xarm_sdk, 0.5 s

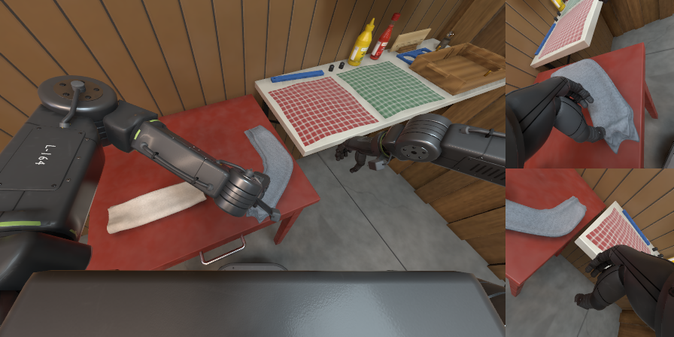R 424 -275 905, -8 -4 -100, 90 42 -9, 39, tips 12 14 104, 18 65 105, 3 66 106, -10 66 102, -24 68 92. L 337 -20 863, -6 3 -100, -91 42 7, 44, tips 12 -11 104, 18 -67 105, 3 -68 105, -11 -68 102, -24 -70 92. Base. Head 0 57. Camera 123 -1 1346, 54 0 -84, 0 -100 0
right.set_servo_cartesian([423.8, -275.4, 904.6, -174.9, 0.3, 115.1])
right.set_gripper_position(415)
right.move_thumb(12.3, 13.6, 104.3)
right.move_index(17.7, 65.3, 105.5)
right.move_middle(3.5, 65.7, 105.7)
right.move_ring(-10.5, 65.7, 102.3)
right.move_little(-23.6, 67.6, 92.1)
left.set_servo_cartesian([336.9, -20.0, 863.5, 176.1, 0.0, -114.6])
left.set_gripper_position(461)
left.move_thumb(12.1, -11.1, 104.2)
left.move_index(17.8, -67.4, 105.0)
left.move_middle(3.0, -67.6, 105.2)
left.move_ring(-10.5, -67.9, 102.2)
left.move_little(-23.6, -69.8, 91.9)
base.move(0.0, 0.0, 0.0)
head.move(0.1, 57.2)

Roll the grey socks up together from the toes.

right.set_servo_cartesian([423.8, -275.3, 904.6, -174.9, 0.3, 115.1])
right.set_gripper_position(416)
right.move_thumb(12.4, 13.3, 104.3)
right.move_index(17.7, 65.5, 105.5)
right.move_middle(3.5, 65.8, 105.7)
right.move_ring(-10.5, 65.9, 102.3)
right.move_little(-23.5, 67.8, 92.1)
left.set_servo_cartesian([304.7, -19.8, 855.3, 183.3, 0.2, -115.2])
left.set_gripper_position(462)
left.move_thumb(12.2, -10.9, 104.2)
left.move_index(17.8, -67.6, 105.0)
left.move_middle(3.1, -67.7, 105.2)
left.move_ring(-10.5, -68.3, 102.2)
left.move_little(-23.6, -70.0, 91.9)
head.move(0.2, 57.3)
